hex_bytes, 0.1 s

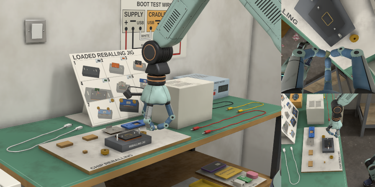R 52 380 1184, -1 100 0, 45 0 89, 16, tips 0 -16 132, 14 8 133, -14 8 133. Camera 445, 0 22 98, 100 -2 0

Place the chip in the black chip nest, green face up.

8897D67F98047FF5CBFF3800800800800800800800800800
